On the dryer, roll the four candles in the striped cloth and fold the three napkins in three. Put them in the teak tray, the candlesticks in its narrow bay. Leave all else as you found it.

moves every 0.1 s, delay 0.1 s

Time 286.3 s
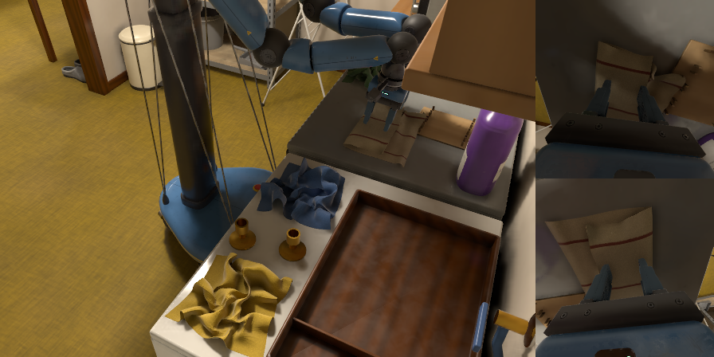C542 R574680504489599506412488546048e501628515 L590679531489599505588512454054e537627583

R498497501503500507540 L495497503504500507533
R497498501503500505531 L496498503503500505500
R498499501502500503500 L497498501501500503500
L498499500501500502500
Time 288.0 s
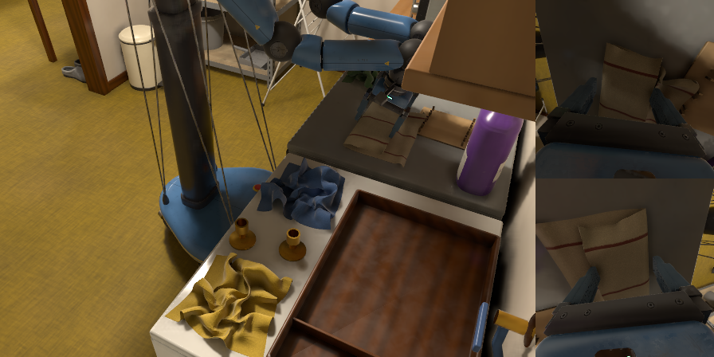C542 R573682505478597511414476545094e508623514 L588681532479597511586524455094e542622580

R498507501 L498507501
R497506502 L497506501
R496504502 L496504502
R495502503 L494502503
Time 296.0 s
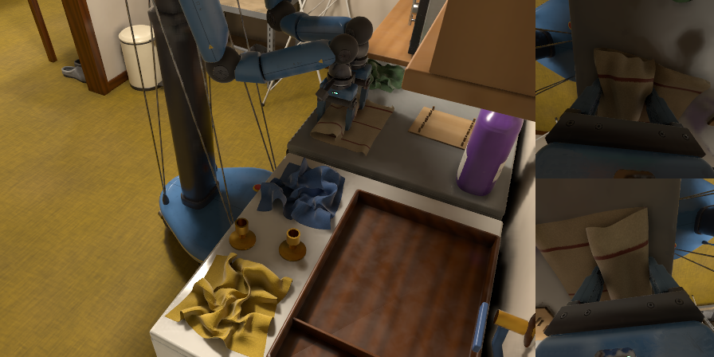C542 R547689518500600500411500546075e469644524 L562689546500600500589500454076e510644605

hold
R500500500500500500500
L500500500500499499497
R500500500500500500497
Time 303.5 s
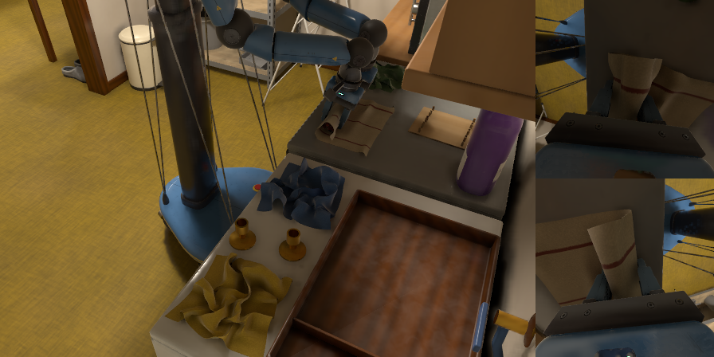C542 R546687519480597511414477545043e478618522 L560687546480597510586522455042e517618599

R496496502506500511500 L497496502506500511500
R496496502506500511500 L497495501506500511500
R496496502506500511500 L496496501506499510500
R496496502505500510500 L496496502505499510500
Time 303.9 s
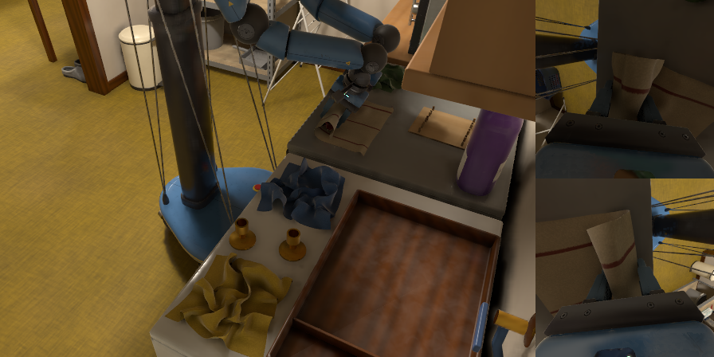C542 R545686520464591519419459542043e488614520 L559686547464592518581540458042e525614593

R496496502505500510497 L496496502505500511500
R496497502506500511497 L496497502506500511497
R496498502506500511497 L496498502506499511497
R496498502505500511500 L497498502506499511500
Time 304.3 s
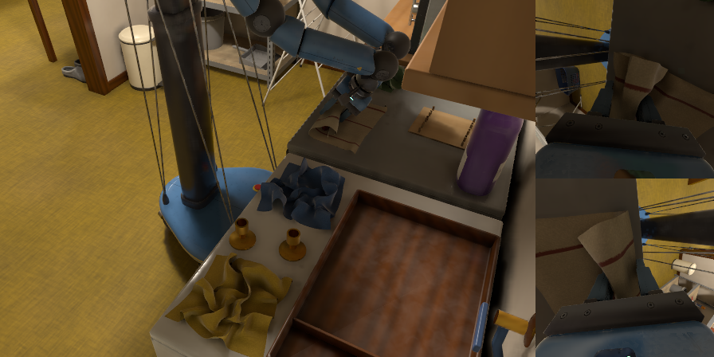C542 R543684520450582527427443538039e497608517 L557684548450583526573556462040e532608586

R496498502505500510497 L497498501505500510500
R497498502504500508500 L497498501504500508500
R497499501503500505500 L497499502503500505497
R498498501502500503500e523474496 L498498501501500502490e516475485
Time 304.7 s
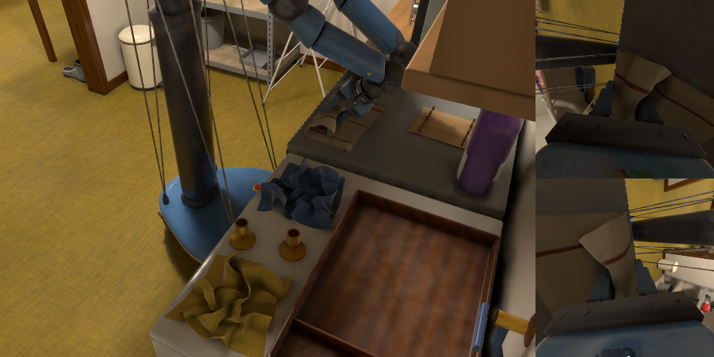C542 R542684521439573532436431534036e511597514 L556684548439573531565568467035e543596577

Re513485498 L499499501e507488493
L500500501500500500509
L499500501
hold
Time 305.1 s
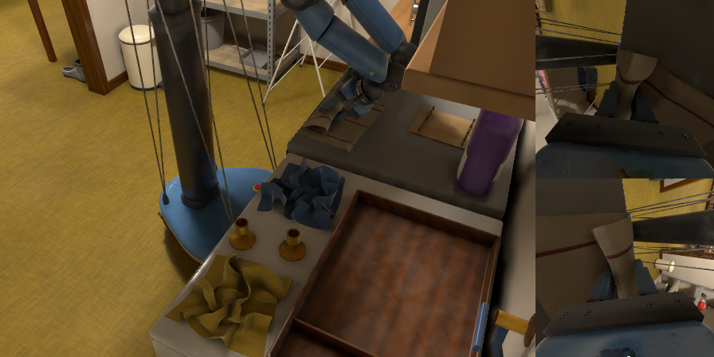C542 R541683521438571533437430533036e517591513 L556683549438572531564569467028e548590573

L500500500
hold
hold
hold
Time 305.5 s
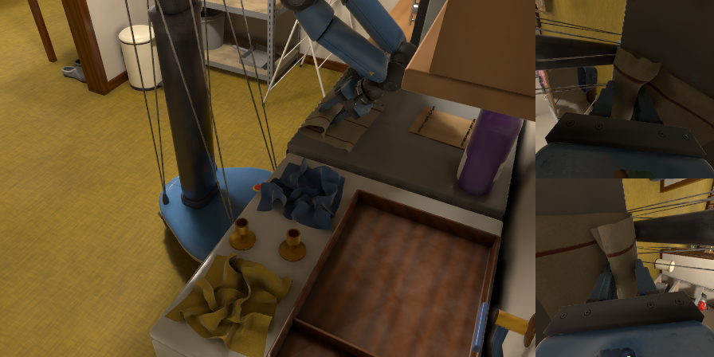C542 R541683521438571533437430533036e516591513 L556683549438572531564569467037e547590573

hold
hold
hold
hold
hold
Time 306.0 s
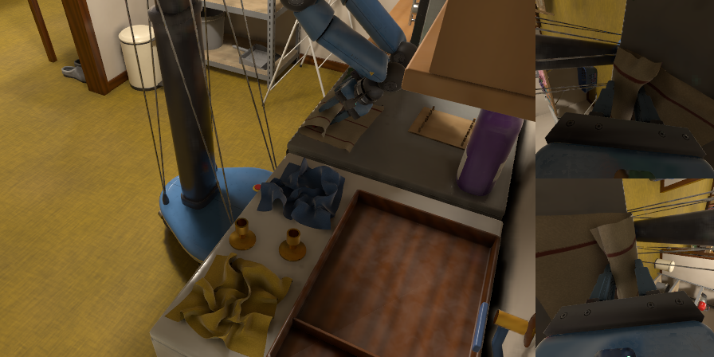C542 R541683521438571533437430533036e516591513 L556683549438572531564569467037e547590573

hold
hold
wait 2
R500500500 L500500500e497505503
R500501500500500499500 L500501500e494509504
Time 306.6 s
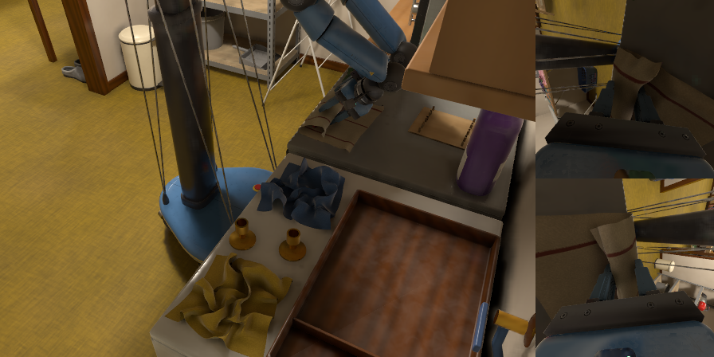C542 R541683521438571533437430533036e516591513 L556683549438572531564569467037e547590573

R500502500e503496500 Le498502501
Re508489499 Le503493496
L500500500
hold
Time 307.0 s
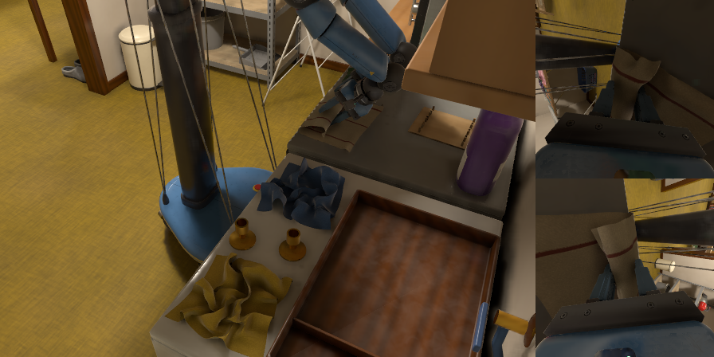C542 R541684521439572533436430533037e518589513 L556684549438572531564569467037e547591573

hold
L500500500500500499500
Re499500501
hold
